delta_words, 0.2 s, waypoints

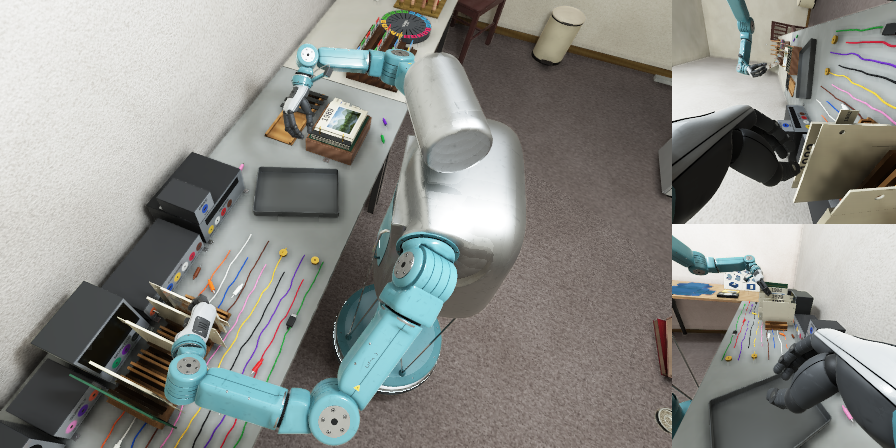R -52 868 920, 34 82 -45, -75 -5 -66, 22, tips 15 29 124, 24 65 126, 7 66 125. L -292 907 335, -55 73 40, -38 21 -90, 14, tips 15 -32 124, 24 -62 125, 7 -62 125. Base. Camera 1110, 4 83 55, 100 -5 0

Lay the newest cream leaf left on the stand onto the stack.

R left 19 up 17 near 31 tipnear 5 cw 5 tipright 6 open 1t500500500i500500499m500500500 L right 0t500500500i500500500m500500500 B500500500
